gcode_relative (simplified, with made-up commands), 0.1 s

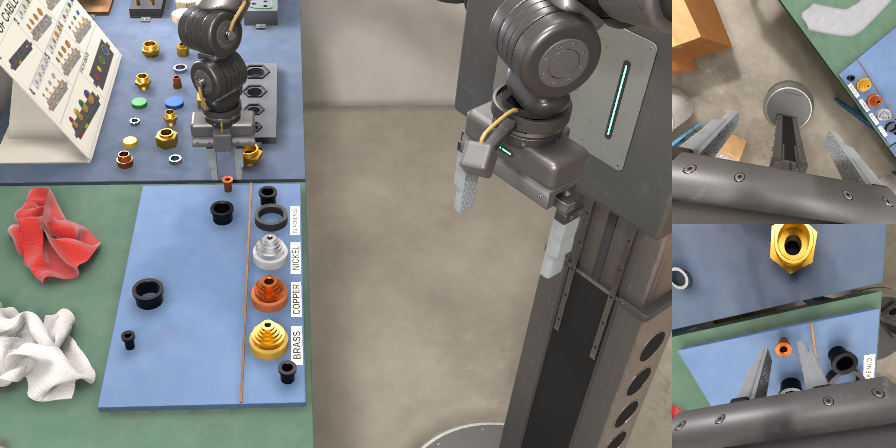R 275 -589 56, 0 0 -100, -84 55 0, 34. L 362 136 465, 0 0 -100, 0 -100 0, 110. Camera 895 547 1020, -47 -60 -65, -80 60 2

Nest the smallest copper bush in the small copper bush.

T1 G91 G1 X-0.1 Y-0.4 Z-2.5
